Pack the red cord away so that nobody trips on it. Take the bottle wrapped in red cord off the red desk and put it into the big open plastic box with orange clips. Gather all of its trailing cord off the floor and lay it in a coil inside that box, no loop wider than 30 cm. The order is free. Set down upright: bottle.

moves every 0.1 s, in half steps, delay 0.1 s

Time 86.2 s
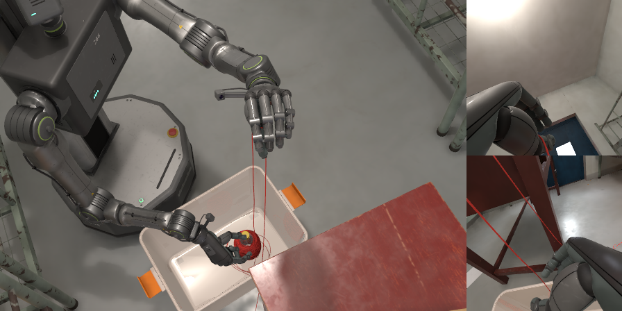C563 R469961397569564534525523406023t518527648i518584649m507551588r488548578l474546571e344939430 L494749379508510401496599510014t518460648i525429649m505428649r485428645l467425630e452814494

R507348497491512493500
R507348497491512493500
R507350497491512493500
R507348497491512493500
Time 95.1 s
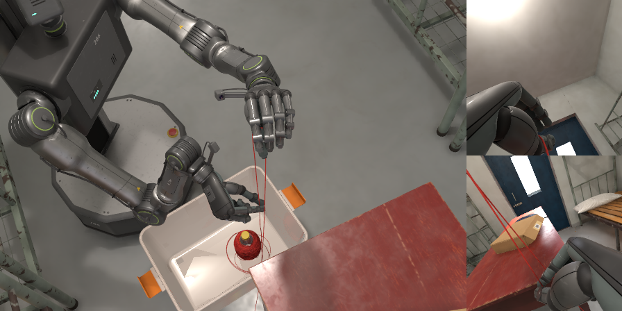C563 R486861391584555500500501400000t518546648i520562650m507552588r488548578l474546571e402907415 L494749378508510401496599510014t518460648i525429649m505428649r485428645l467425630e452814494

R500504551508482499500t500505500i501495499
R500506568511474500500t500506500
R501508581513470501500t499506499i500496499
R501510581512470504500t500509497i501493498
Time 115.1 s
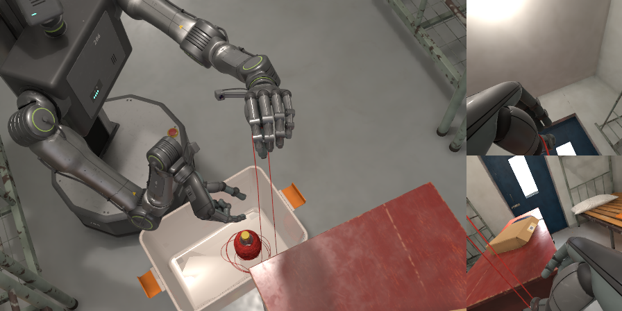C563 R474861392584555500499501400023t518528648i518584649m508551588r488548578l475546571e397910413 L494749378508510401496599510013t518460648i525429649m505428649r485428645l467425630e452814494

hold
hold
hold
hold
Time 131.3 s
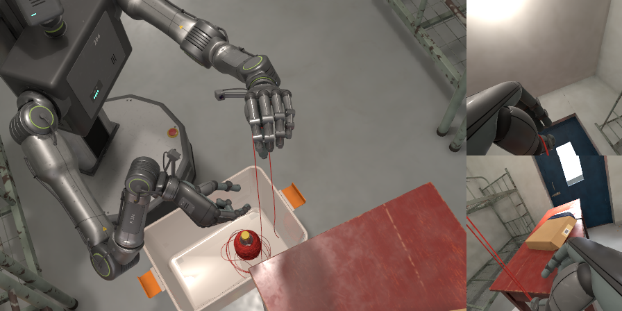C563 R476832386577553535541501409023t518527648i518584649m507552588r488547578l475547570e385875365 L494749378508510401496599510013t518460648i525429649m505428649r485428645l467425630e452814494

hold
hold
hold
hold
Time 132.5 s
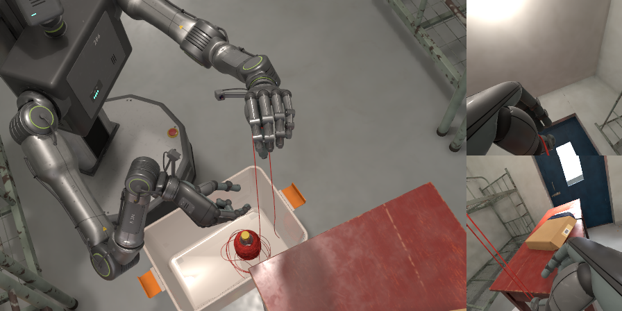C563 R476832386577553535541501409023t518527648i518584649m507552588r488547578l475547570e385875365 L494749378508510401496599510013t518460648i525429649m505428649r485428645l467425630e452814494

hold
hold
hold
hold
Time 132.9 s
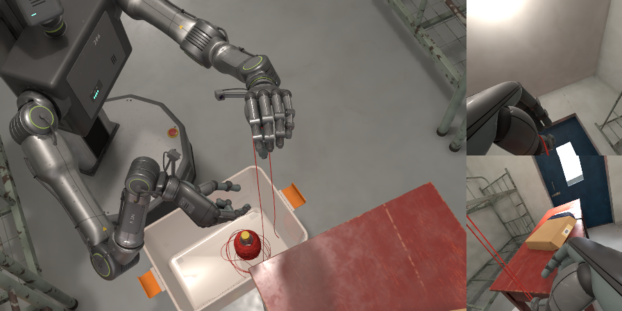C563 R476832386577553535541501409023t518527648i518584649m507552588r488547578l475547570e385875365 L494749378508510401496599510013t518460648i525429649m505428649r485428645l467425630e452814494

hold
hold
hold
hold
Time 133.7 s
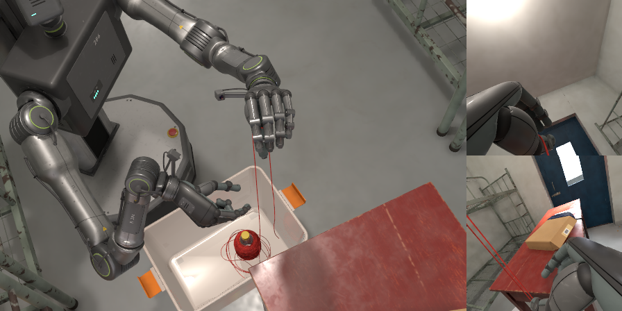C563 R476832386577553535541501409023t518527648i518584649m507552588r488547578l475547570e385875365 L494749378508510401496599510013t518460648i525429649m505428649r485428645l467425630e452814494

hold
hold
hold
hold
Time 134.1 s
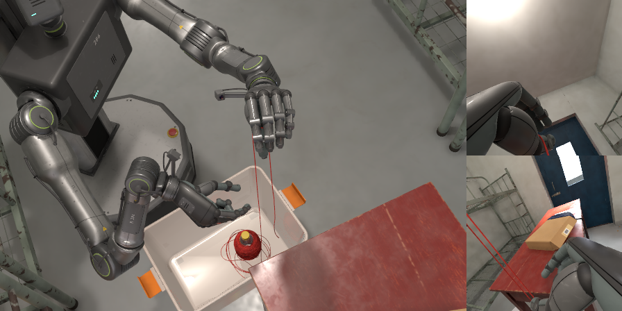C563 R476832386577553535541501409023t518527648i518584649m507552588r488547578l475547570e385875365 L494749378508510401496599510013t518460648i525429649m505428649r485428645l467425630e452814494

hold
hold
hold
hold
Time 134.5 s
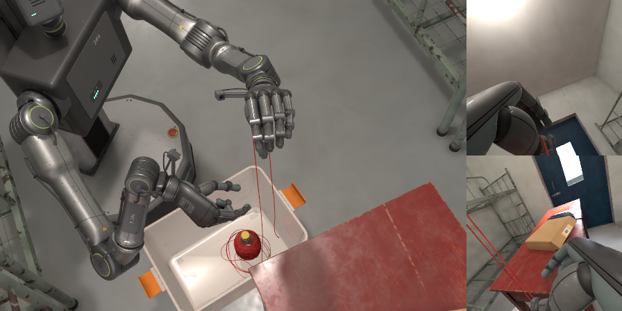C563 R476832386577553535541501409023t518527648i518584649m507552588r488547578l475547570e385875365 L494749378508510401496599510013t518460648i525429649m505428649r485428645l467425630e452814494

hold
hold
hold
hold
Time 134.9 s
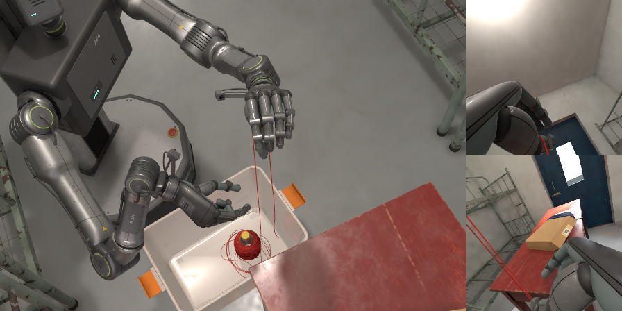C563 R476832386577553535541501409023t518527648i518584649m507552588r488547578l475547570e385875365 L494749378508510401496599510013t518460648i525429649m505428649r485428645l467425630e452814494

hold
hold
hold
hold
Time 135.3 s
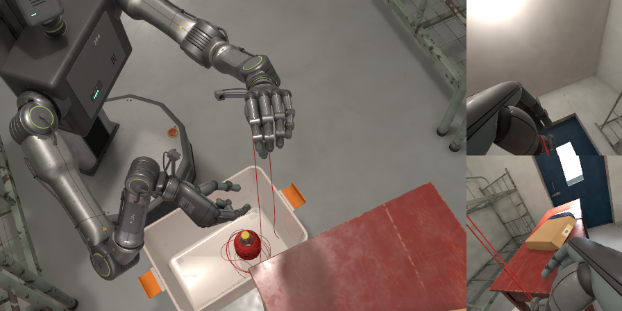C563 R476832386577553535541501409023t518527648i518584649m507552588r488547578l475547570e385875365 L494749378508510401496599510013t518460648i525429649m505428649r485428645l467425630e452814494

hold
hold
hold
hold
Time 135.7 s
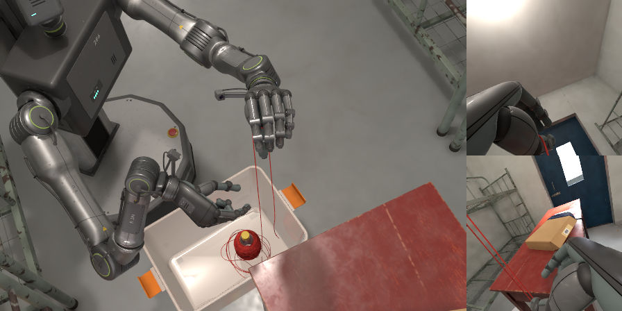C563 R476832386577553535541501409023t518527648i518584649m507552588r488547578l475547570e385875365 L494749378508510401496599510013t518460648i525429649m505428649r485428645l467425630e452814494

hold
hold
hold
hold
hold
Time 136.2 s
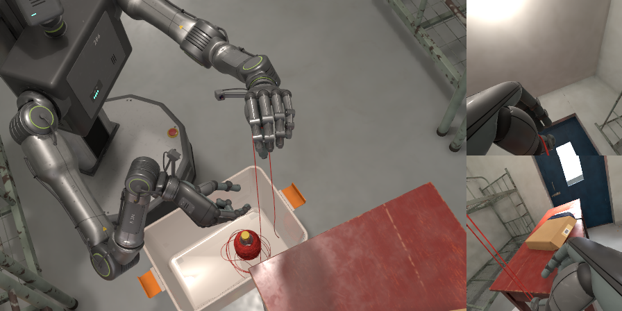C563 R476832386577553535541501409023t518527648i518584649m507552588r488547578l475547570e385875365 L494749378508510401496599510013t518460648i525429649m505428649r485428645l467425630e452814494

hold
hold
hold
hold
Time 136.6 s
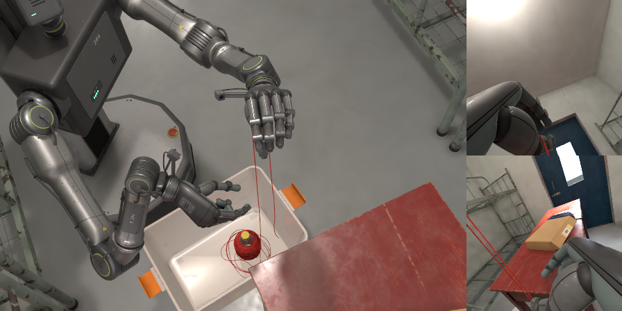C563 R476832386577553535541501409023t518527648i518584649m507552588r488547578l475547570e385875365 L494749378508510401496599510013t518460648i525429649m505428649r485428645l467425630e452814494

hold
hold
hold
hold
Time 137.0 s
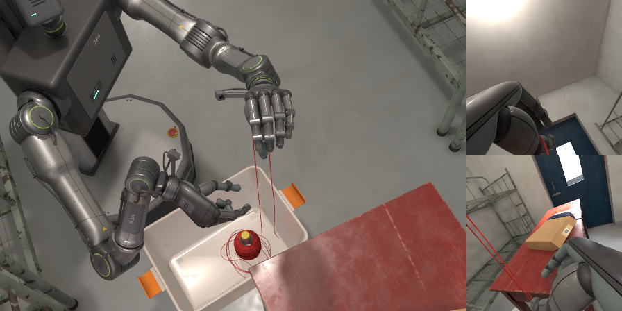C563 R476832386577553535541501409023t518527648i518584649m507552588r488547578l475547570e385875365 L494749378508510401496599510013t518460648i525429649m505428649r485428645l467425630e452814494

hold
hold
hold
hold
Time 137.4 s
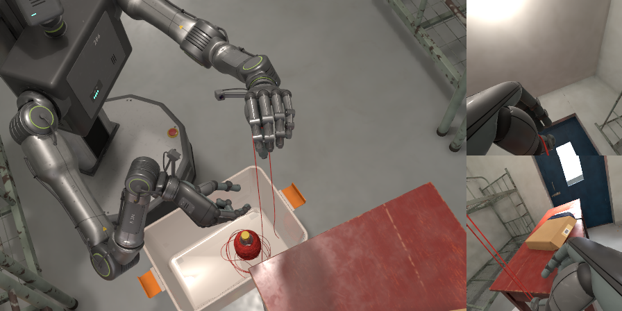C563 R476832386577553535541501409023t518527648i518584649m507552588r488547578l475547570e385875365 L494749378508510401496599510013t518460648i525429649m505428649r485428645l467425630e452814494

hold
hold
hold
hold
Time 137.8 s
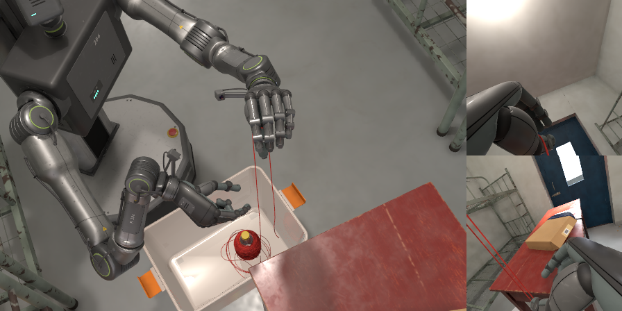C563 R476832386577553535541501409023t518527648i518584649m507552588r488547578l475547570e385875365 L494749378508510401496599510013t518460648i525429649m505428649r485428645l467425630e452814494

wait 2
R518496513t500503500i500497500
R537496520t500506500i500494500
R554496529
R556498530t500505500i500494500
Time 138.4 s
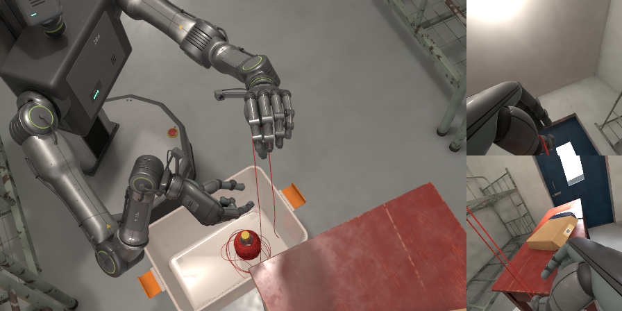C563 R479831387577553536542501409017t518532648i518581650m507552588r488547578l475547570e388876368 L494749378508510401496599510013t518460648i525429649m505428649r485428645l467425630e452814494

R539498524t500504500i500494500
R520496514t500504500i500494500
Rt500504500i500494500
Rt499504500i500494500
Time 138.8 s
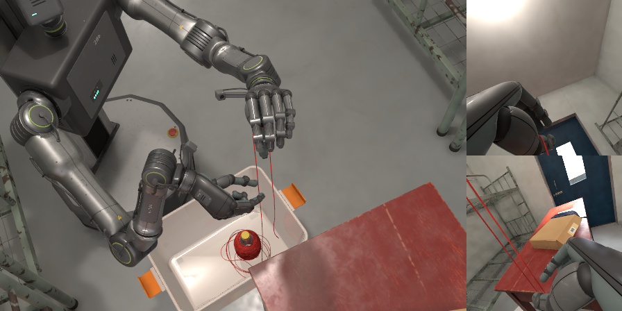C563 R486831390577553535541501409008t518537648i519574650m507552588r488547578l475547570e397877375 L494749378508510401496599510013t518460648i525429649m505428649r485428645l467425630e452814494

Rt500504500i501493500
Rt500505500i501493500
Rt500505500i501493500
Rt500505500i501495499
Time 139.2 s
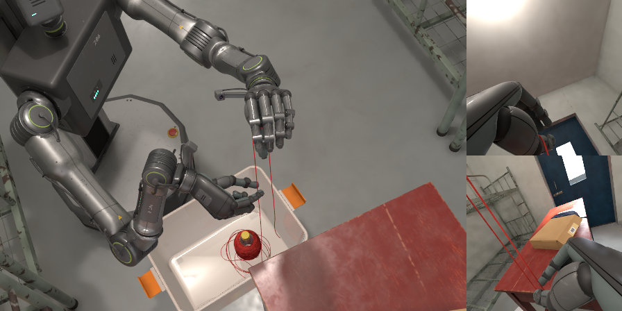C563 R486831390577553535541501409000t518542648i519565650m507552588r488547578l475547570e397877376 L494749378508510401496599510013t518460648i525429649m505428649r485428645l467425630e452814494

Rt500505500
Rt500505500i500497499
Rt500506500i500496499
R498498505500498500500t500506499
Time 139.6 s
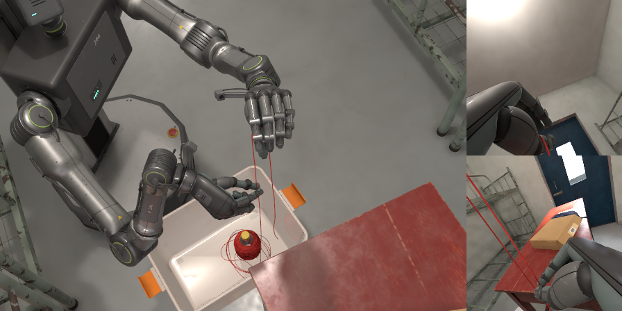C563 R486831390577553535541501409000t518547649i520562650m507552588r488547578l475547570e397877376 L494749378508510401496599510013t518460648i525429649m505428649r485428645l467425630e452814494

R499500515500496500500t500507499i501495499
R500502530503492501500t500508497i501494498
R503504552505484502500t502521492i503481492m501500497r500501497l500500498
R503506571505478502500t504532486i506470486m501500496r500500496l500500497
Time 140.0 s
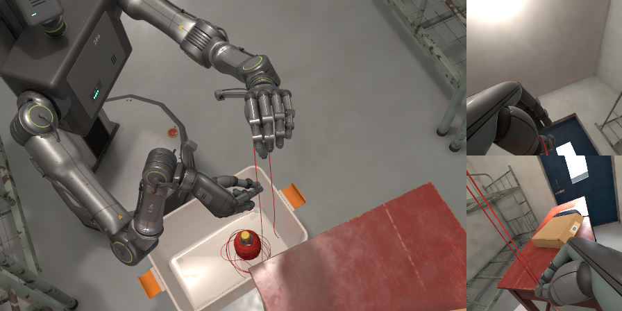C563 R486832393576553538544501410000t518549649i520562649m507552588r488548578l475547570e397878376 L494749378508510401496599510013t518460648i525429649m505428649r485428645l467425630e452814494

R503508582506474504500t504535483i507467483m500500496
R504510584506474504500m500500496r500500497l501501497
R502506561m500500496r500500497l501501497
R500502534503490501500m500500496r500500497l501501497
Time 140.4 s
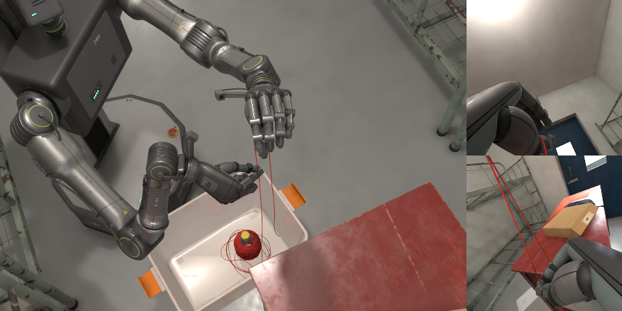C563 R487834406569553550556505417000t517550648i520561649m508552582r488548574l475547566e401879381 L494749378508510401496599510013t518460648i525429649m505428649r485428645l467425630e452814494

Rm500500496r500501497l500500497
Rm500500496r500501497
Rm500500497r500501497l500501497
Rm500501497r499501497
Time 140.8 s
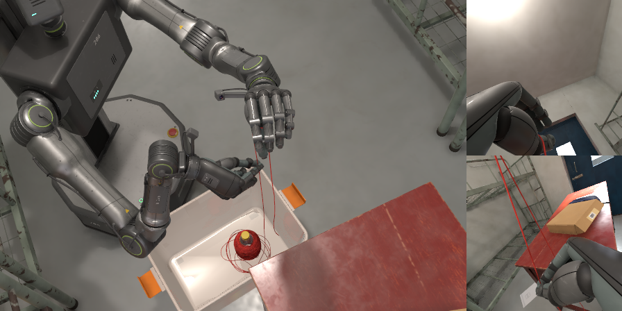C563 R486834409567553552558506419000t517551648i520561650m508552577r489548570l475548563e402880382 L494749378508510401496599510013t518460648i525429649m505428649r485428645l467425630e452814494

hold
Rm500501499r499502499l500501499
Rr500502499
hold
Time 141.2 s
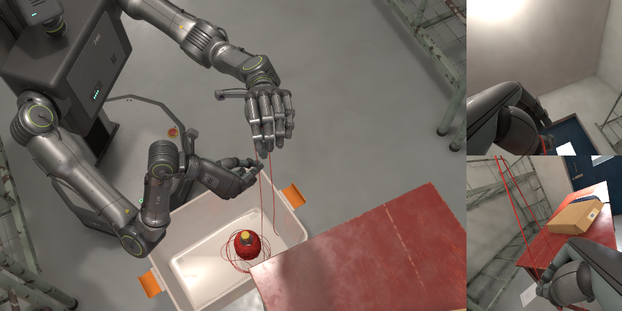C563 R487834409567553552558506419000t517551648i520561650m508553575r488550567l474550561e402880382 L494749378508510401496599510013t518460648i525429649m505428649r485428645l467425630e452814494

Rr500501499
hold
hold
R501508525500496500500 L497508514503502501500
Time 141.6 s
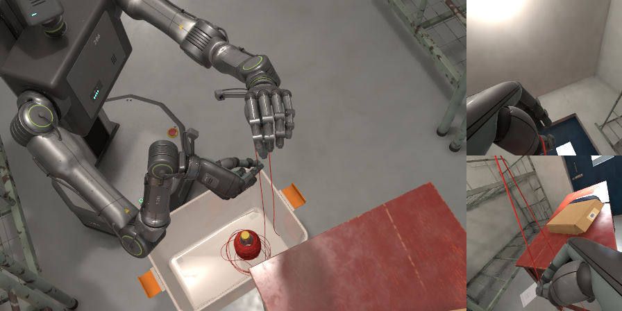C563 R487834409567553552558506419000t517551648i520561650m508553575r488551567l474550560e402880382 L494749378508510401496599510013t518460648i525429649m505428649r485428645l467425630e452814494

R503520548499492503500 L500516522506502500500
R507538576500488504500 L504526528509500501500
R507554593500484504500 L506530532511500500500
R503570606502480506500 L506534532511500500500
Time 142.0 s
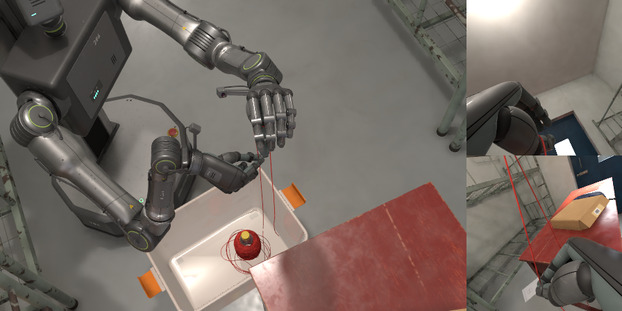C563 R487838417564554555561507421000t517551648i520561650m508553575r488551566l474550560e404883388 L495753381508514401496599513013t518460648i525429649m505428649r485428645l467425630e454817496

R495582607502478506500 L506534532511500500500
R480588606503478507500 L506534532509502501500
R465592601503476507500 L506534534508502499500
R449592592505476509500 L504534535506502500500
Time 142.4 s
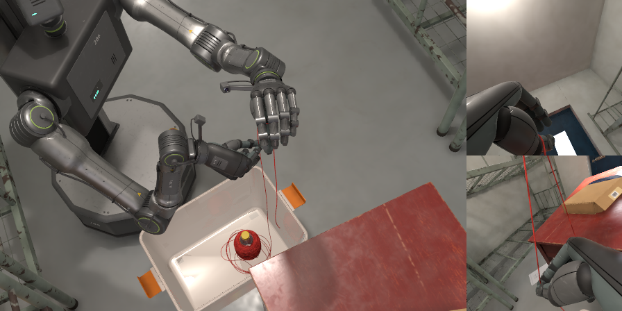C563 R486852434555555563570510429000t517551648i520561650m508553575r488551566l474550560e406896405 L496759385507519402495598519013t518460648i525429649m505428649r485428645l467425630e457825498

R435594582505478509500 L506534534
R421594568504478511500 L506532534
R409594553504480511500 L506532534502500499500
R402594535502480510500 L505532537
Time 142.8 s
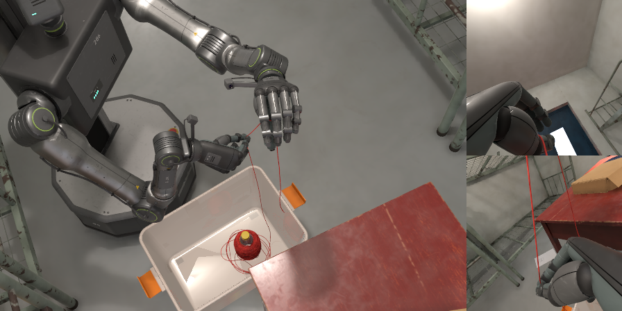C563 R475868447544556570578516439000t517551648i520561650m508553575r488551566l474550560e399911419 L498765390507521403496598521013t518460648i525429649m505428649r485428645l467425630e460832501

R397594517502482510500 L505532537
R396594496500484511500 L504534535
R396594479500488513500 L504534535500500500500
R402594460498490511500 L504534535500498500500
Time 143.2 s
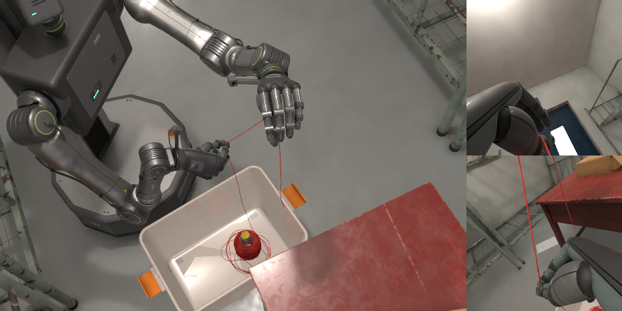C563 R458883450535557574582520446000t517551648i520561650m508553575r488551566l474550560e383924422 L499771396508522403496598522013t518460648i525429649m505428649r485428645l467425630e462840504

R409594445498494511500 L504534535
R422594429497496510500 L503532535497498499500
R434594416497500510500 L503534535
R452596407495502508500 L503534535497498499500
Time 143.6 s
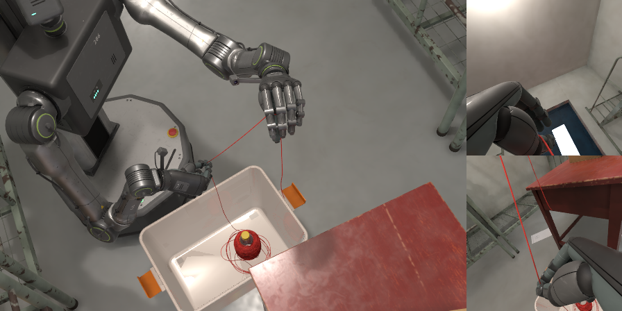C563 R443899440529560575582525448000t517551648i520562650m508553575r488551566l474550560e359930411 L500776401509521403496598521013t518460648i525429649m505428649r485428645l467425630e463848507

R469596401495504508500 L503534535497498499500
R487594398494506507500 L503534535496498500500
R504594396493508505500 L503534535496498500500
R524594399493510503500 L503532535496498500500
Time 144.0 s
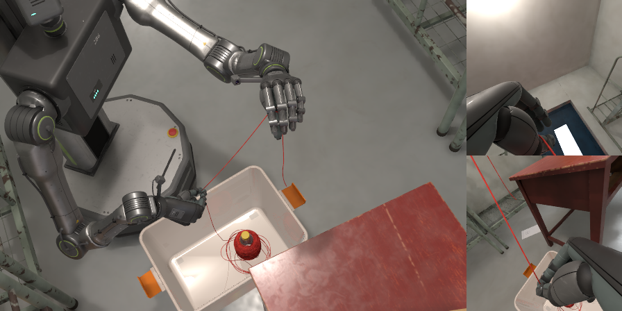C563 R439916424527563572580527446000t517551648i520562650m508553575r488551566l474550560e337929397 L501782406511519402496598519013t518460648i525429649m505428649r485428645l467425630e463857510

R541594405494512502500 L503532535496498500500
R560594415494514500500 L503534537496496500500
R574596429494514500500 L503534535
R587596446495514498500 L501534536497496499500
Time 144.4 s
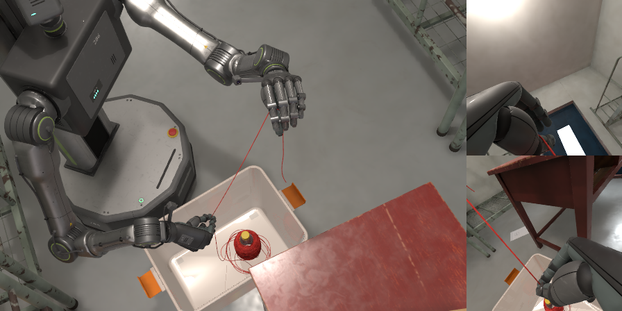C563 R446931408530565569576527441000t517551648i520562650m508553575r488551566l474550560e331927394 L502788412513517402496599517013t518460648i525429649m505428649r485428645l467425630e462865513

R595594462495514498500 L501532536497498499500
R602594481496514495500 L501532536496496500500
R604594499496514495500 L501534536496496500500
R606594520495514493500 L498534535496496500500
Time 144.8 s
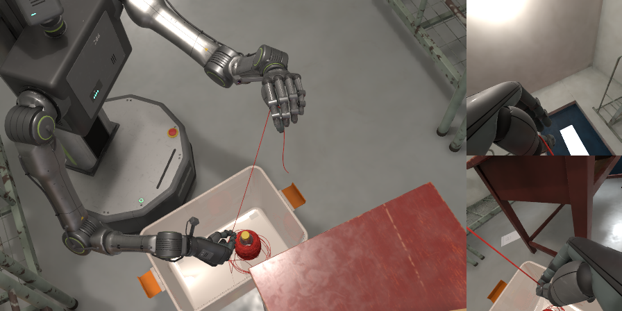C563 R461948401536566566573525436000t517551648i520562650m508553575r488551566l474550560e341930401 L503794417515515402496599515013t518460648i525429649m505428649r485428645l467425630e461873516

R602594539495514493500 L497534533497496499500
R595594558497512493500 L496534534497494499500
R586592575497512493500 L496534534497494499500
R570592589497510493500 L496534534498494501500
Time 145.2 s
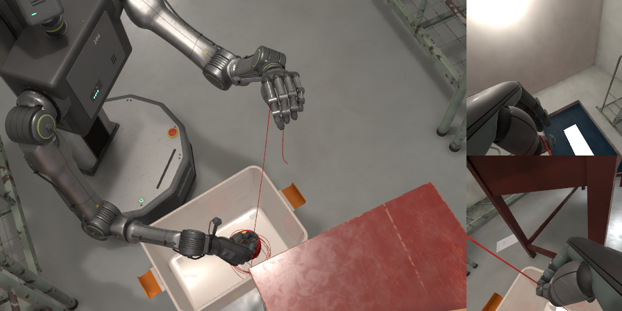C563 R478964406542565563569522431000t517551648i520562650m508553575r488551566l474550560e353933413 L503800422518513403496599513013t518460648i525429649m505428649r485428645l467425630e458880519

R557592600498510494500 L498534535498494501500
R540590607 L498532535
R524588610500506496500 L497534533499494498500
R508582606501504497500 L497532531499494498500
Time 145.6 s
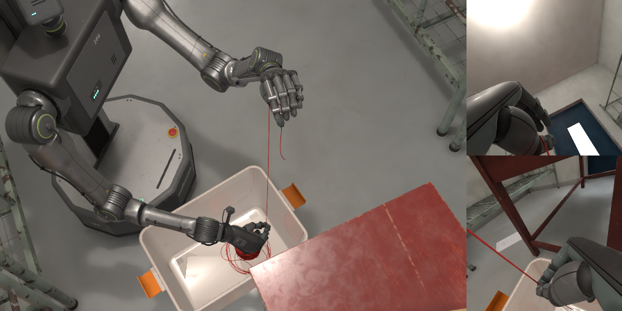C563 R487979421547564561567519428000t517551648i520562650m508553575r488551566l474550560e361935429 L503806428521512403495599512013t518460648i525429649m505428649r485428645l467425630e455888522

R494576596502502499500 L496530529
R486564582501500504500 L497524525500496500500
R480554567 L497520520
R485534544 L499512513500498500500
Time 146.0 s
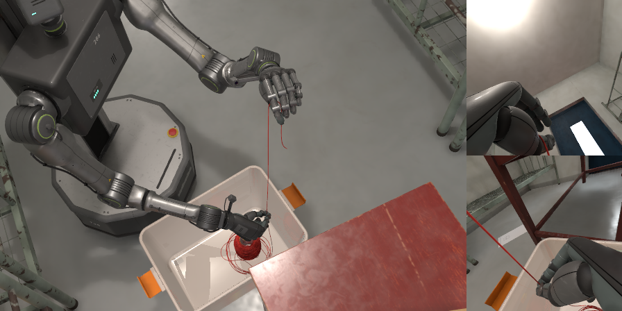C563 R486992436547564561566520428000t517551648i520562650m508553575r488551566l474550560e362937442 L503811432524512404496599511013t518460648i525429649m505428649r485428645l467425630e453893525

R491518522501500502500
hold
hold
hold
